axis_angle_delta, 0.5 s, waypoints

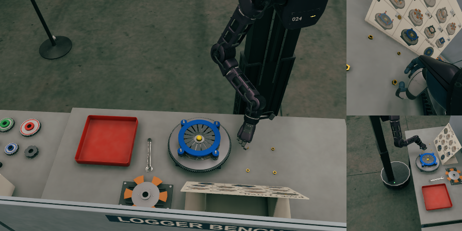R 370 -245 888, 0 0 -100, 82 -57 0, 14, tips 14 21 90, 14 58 91, 6 37 63, -8 34 55, -18 33 50. Base. Camera 1069 -588 2170, -58 3 -81, 15 99 -7

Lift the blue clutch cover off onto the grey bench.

position: 0.0 0.0 5.7; gripper: 1.4; index: 0.1 0.1 0.0; middle: 0.0 0.0 0.0; little: 0.0 0.0 0.0
base: 0.0 0.0 0.0
